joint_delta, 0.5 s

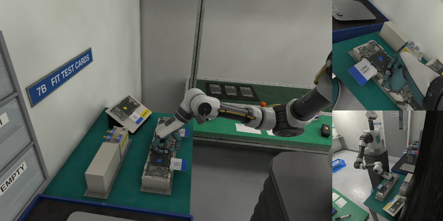R joints -4 37 114 49 -68 -5, 417 -303 45, -3 13 -99, 93 36 2, 9, tips 18 30 106, 18 65 108, 6 43 74, -10 41 66, -21 39 60. Torso joints 418. Base. Camera 342 310 594, 11 -85 -51, -99 -16 4

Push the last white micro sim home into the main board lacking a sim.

R500499499500501499491t500505500i501491500m500500500r500500499l500500500 B500500500
